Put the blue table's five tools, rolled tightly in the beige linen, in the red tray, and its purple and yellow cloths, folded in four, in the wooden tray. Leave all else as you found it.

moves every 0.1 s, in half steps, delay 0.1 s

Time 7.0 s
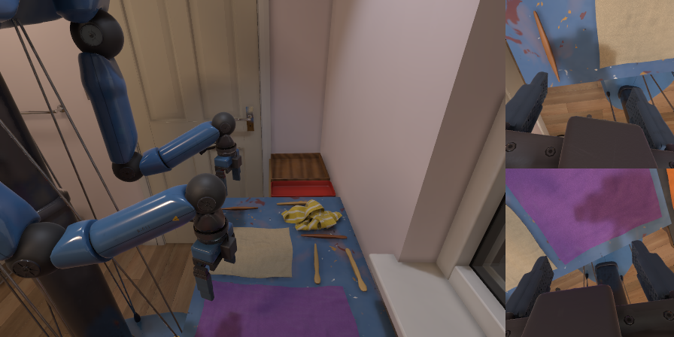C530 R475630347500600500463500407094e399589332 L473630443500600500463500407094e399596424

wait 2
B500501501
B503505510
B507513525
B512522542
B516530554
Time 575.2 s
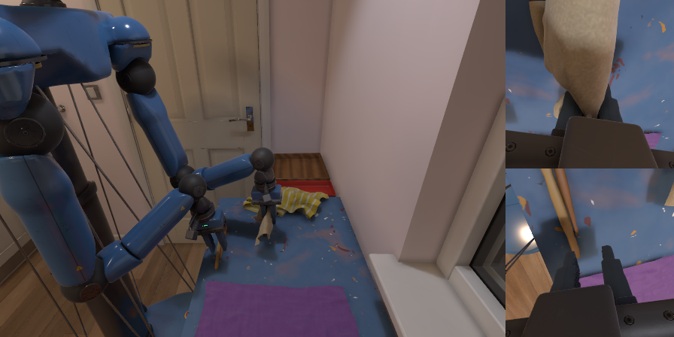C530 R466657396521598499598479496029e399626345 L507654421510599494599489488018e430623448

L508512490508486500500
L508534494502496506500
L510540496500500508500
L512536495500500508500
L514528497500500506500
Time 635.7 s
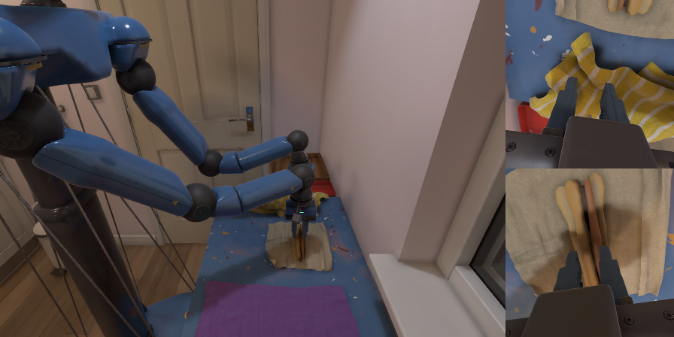C530 R529664415500600500600500491018e457603377 L541652455513599499401513507030e455613456

R422506499500498500493
R424506497
R438506499500498500497
R458510500
R474514499500500502497
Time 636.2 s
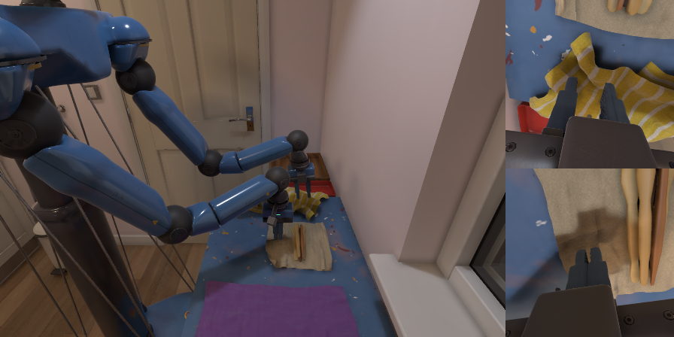C530 R511665414501600500600499493004e442614373 L541652455513599499401513507030e455613456

R484518501
R492520502
R496512500
hold
R498500500
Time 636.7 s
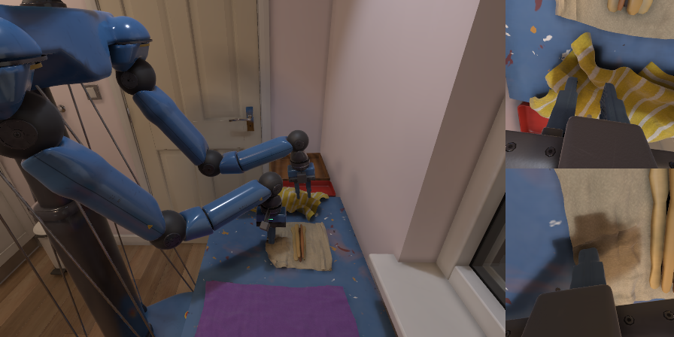C530 R508669415500600500600500493000e440615372 L541652455513599499401513507030e455613456

hold
hold
hold
R500504502
R498510502
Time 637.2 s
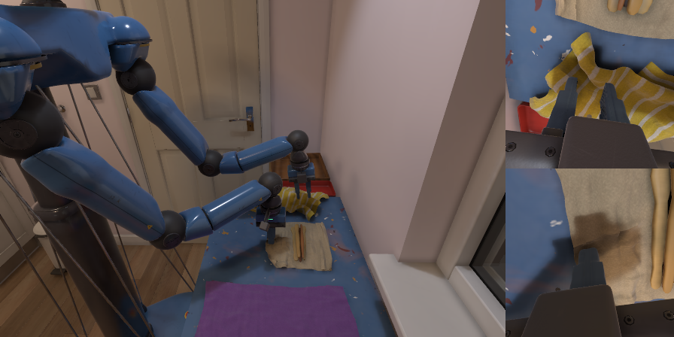C530 R507670415500600500600500493000e440615372 L541652455513599499401513507030e455613456

R496510502
R498510502
R500508502
R500506502
R500506500
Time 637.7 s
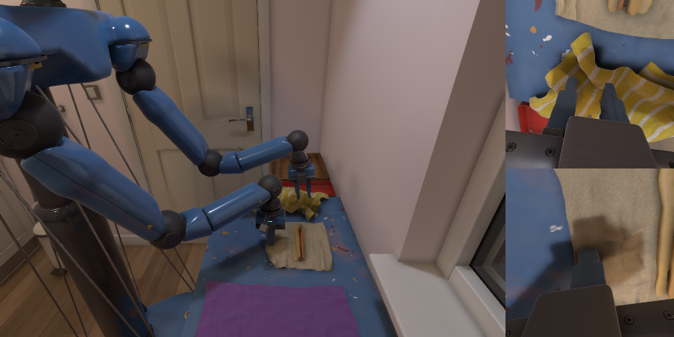C530 R507673415500600500600500493000e440615372 L541652455513599499401513507030e455613456

R498504500
R496502500
R494502498
R490500498
R486500499
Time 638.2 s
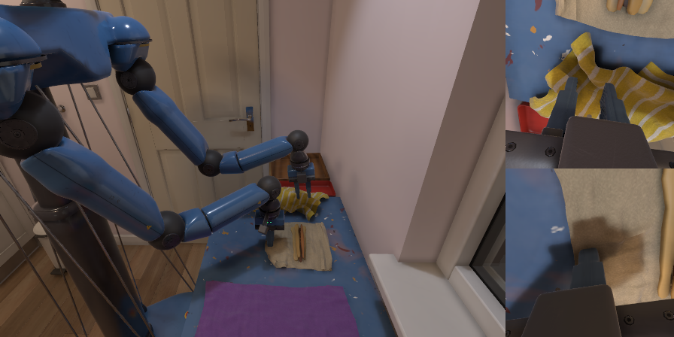C530 R506673415500600500600500493000e439616372 L541652455513599499401513507030e455613456

R482500499
R480500497
R478502497
R478502499
R478500497
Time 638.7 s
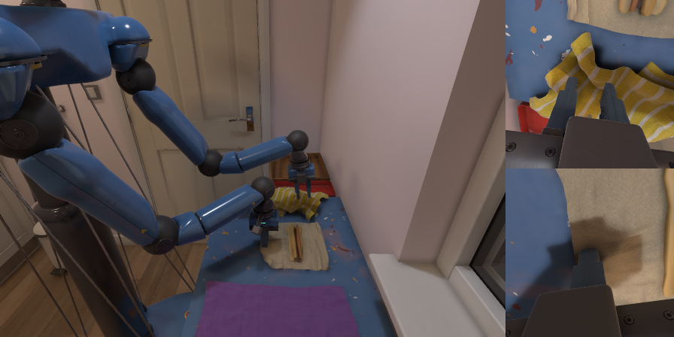C530 R501673415500600500600500492000e434618370 L541652455513599499401513507030e455613456

R478500497
R482502497
R484502497
R488500499
R492500498
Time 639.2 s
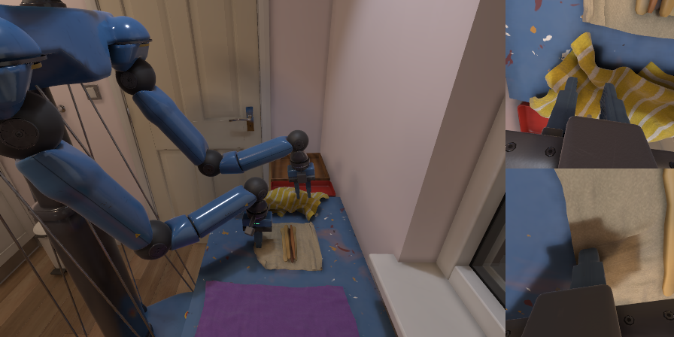C530 R496673414500600500600500493000e431620368 L541652455513599499401513507030e455613456

R496496498
R498490498
R500482498
R500480496
R500486498
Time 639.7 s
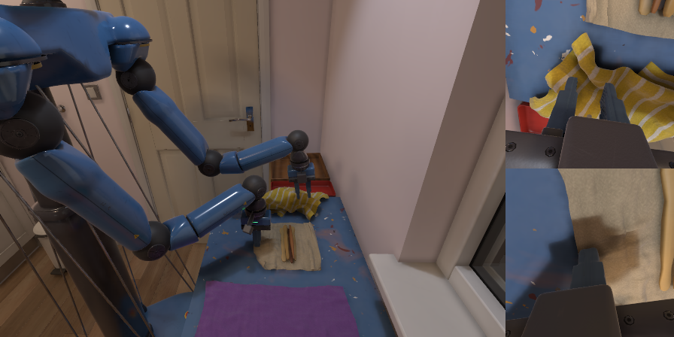C530 R495670413500600500600500493000e430620368 L541652455513599499401513507030e455613456

hold
hold
hold
R521484481500500498510 L503502476500498500497
R542468462500500496508 L506506454500498502494
R550468456500500496500 L506508450
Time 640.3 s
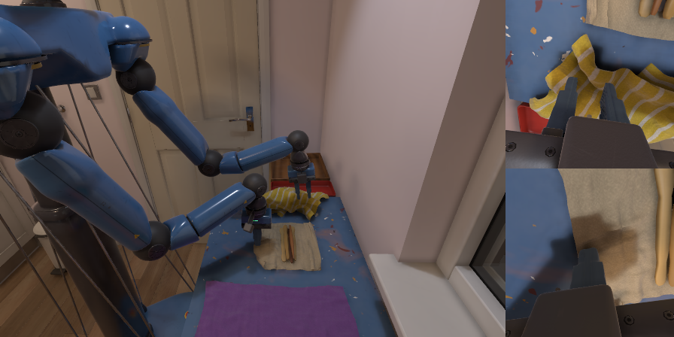C530 R499667411501600500600499493000e432620367 L541653452513599499401513507030e456612454

R552478460500500496509 L506510454502500504493
R556486462498500496500 L504514460500498504500
R558492463498502496505 L505514466500498502497
R563496465500502496500 L505516472500498504500
R567496465500500496500 L503518476
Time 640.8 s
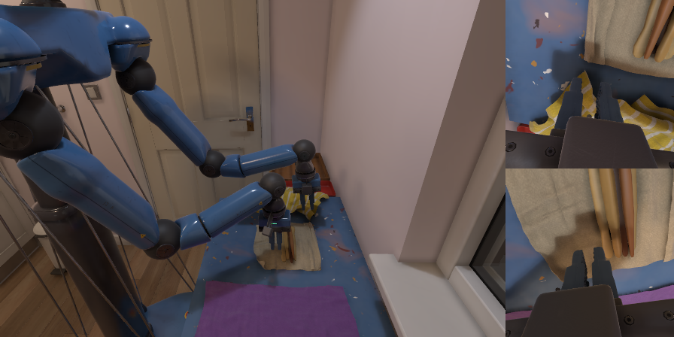C530 R514662399504600500600496492011e441616366 L543656440510599500401510506020e459610450

R565496467500500496500 L501522478500500504500
R563498471500502496505 L501524482500498504500
R557498478500502494500 L501526486500498504500
R549498484 L502526490500498504500
R540502488 L500516494
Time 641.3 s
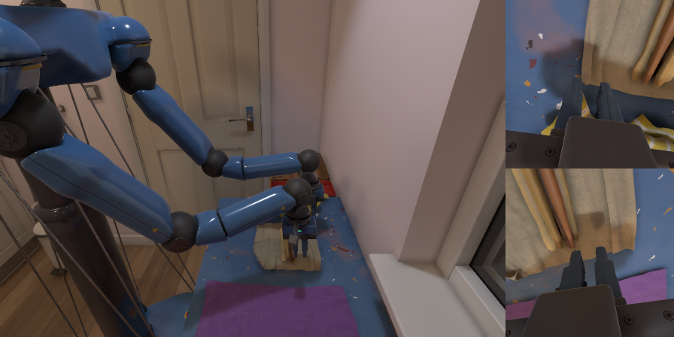C530 R532662392508600500599492491016e453610366 L544663435506600500400506504020e462608448

R532508493500500502500
R526516495500500504500
R520518495500500504503
R512512497
hold
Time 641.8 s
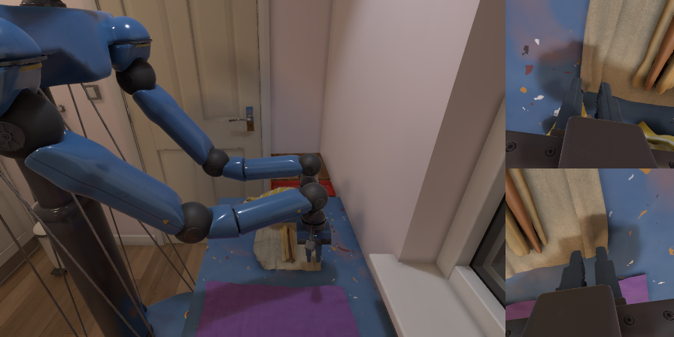C530 R540666390505600500599495491016e460604366 L544665435505600500400505503020e462608447

hold
hold
R498500500
hold
hold
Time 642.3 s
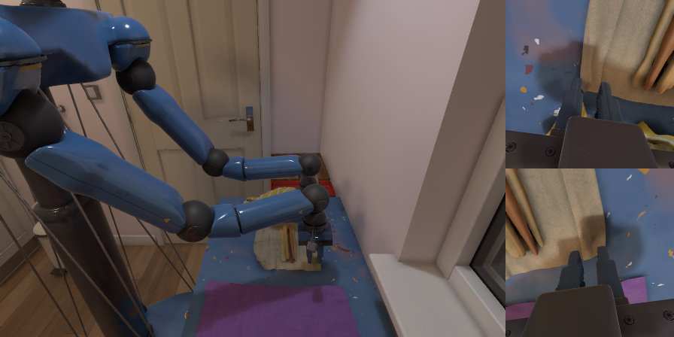C530 R539666390505600500599495491019e460604366 L544664435505600500400505504020e462608447

hold
R486488491500500502500 L487498473500500506493
R469478483 L474498445500500510500
R461480486500498502500 L469498441501500512500
R456488490 L470500447501500512500
R444494498500498502500 L476500455499500512495
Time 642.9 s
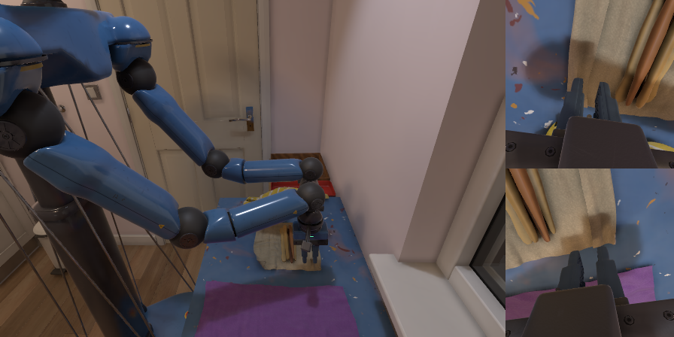C530 R532662387504600500600496492019e453610364 L538664423497600501400497504013e462607442

R434498505500496504503 L480502465499500512500
R424500509500496504500 L483506471500500510497
R418500510500496504500 L485512475500500508500
R422500509 L487518481500500508500
R430502509500498504500 L491520486500500506500
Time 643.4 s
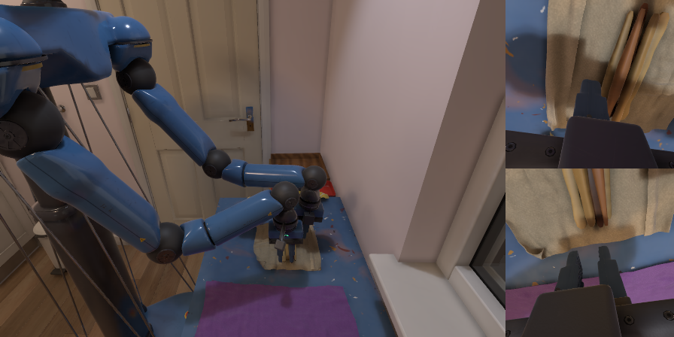C530 R511662389502600500600498495022e437619361 L533667415487599501401487503000e465604438

R442504513 L496520492
R457506516 L500518498
R465510518 L500516502
R471512517 L500514502
R484508511 L500510500
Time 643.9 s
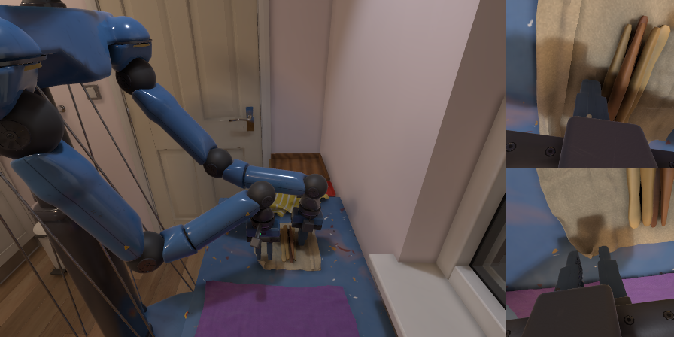C530 R499664393500600500600500496022e427622360 L533672414486599501401486504000e465603438

R496502504 L500504500500500500507
R500500500 L498502500
L496502500500500500509
L494502500
L494502500500500500507
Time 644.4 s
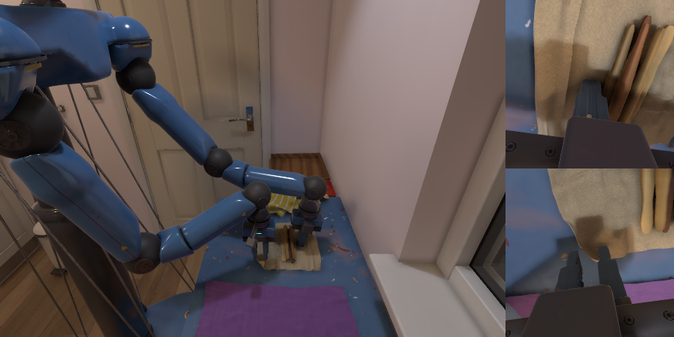C530 R498664393500600500600500496022e427622360 L532673414486599501401486504008e465603438

L492502500
L492502500500500502504
L494502500
L496502500
hold
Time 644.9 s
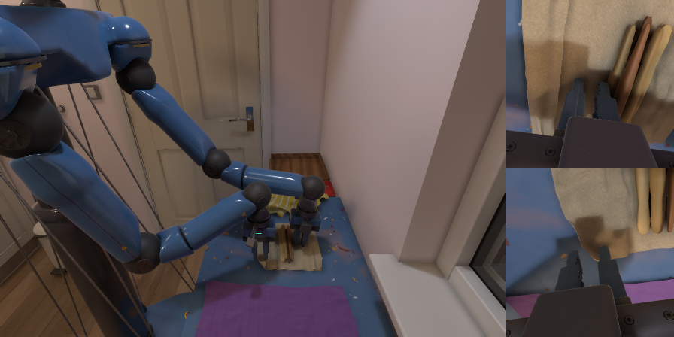C530 R498664393500600500600500496022e427622360 L531672414486599501401486503015e464604438

L498502500500500500497
L500498500
L504494500500500500494
L506488500
L506480502500500500496
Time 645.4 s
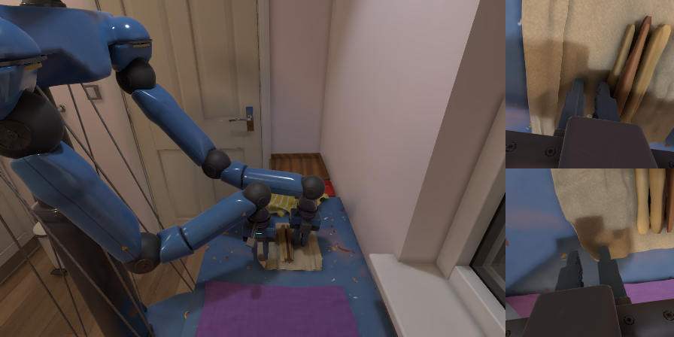C530 R498664393500600500600500496022e427622360 L532671414486599501401486503009e464604438

L504470508500500496500
L499464514500500492505
L491464524500500492500
L489470530500500492500
L481484533500500494500
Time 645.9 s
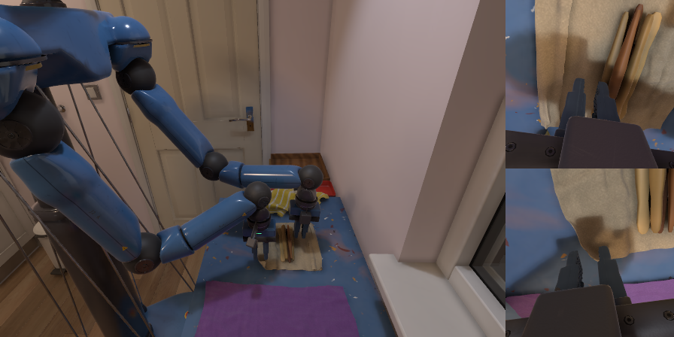C530 R498664393500600500600500496022e427622360 L531663418492600500400492503014e459609441

L471496531500500496504
L459500534500500496500
L450500536500500496500
L441500535500500496500
L437498533502500496504
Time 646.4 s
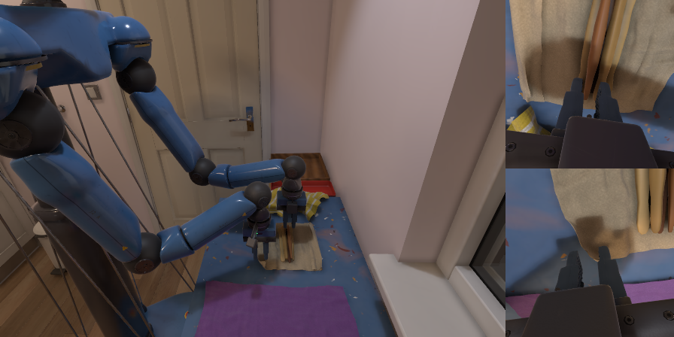C530 R498664393500600500600500496022e427622360 L521662428497600500400497504018e444618447

L437500531502500496500
L441502525500500496500
L445506518
L449510514
L450516510
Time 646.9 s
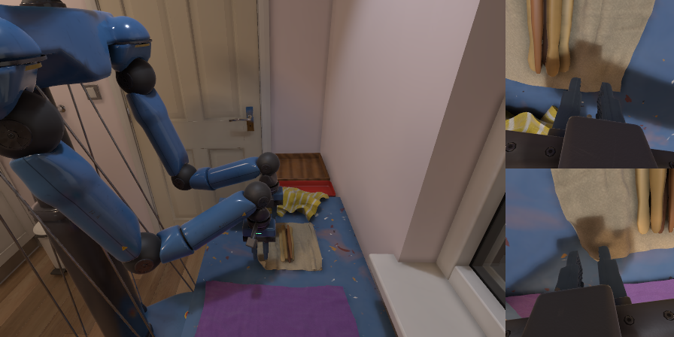C530 R498664393500600500600500496022e427622360 L504662435500600500400500503022e427624452

L454520508
L472512503
L492504500
hold
hold
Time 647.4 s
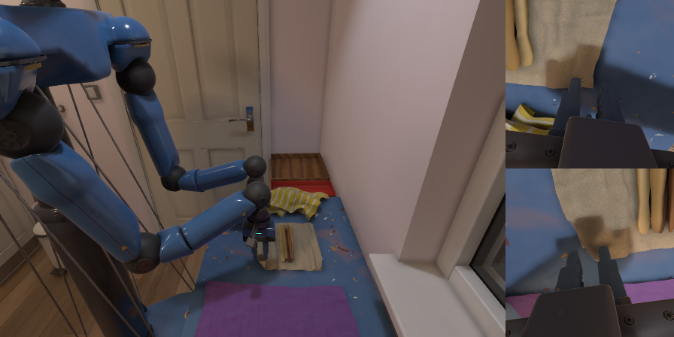C530 R498664393500600500600500496022e427622360 L496666436500600500400500503022e421625453

hold
hold
R502500500500486500500 L498504500
R504500498500474500503 L498508502
R506500498500470500500 L500510502
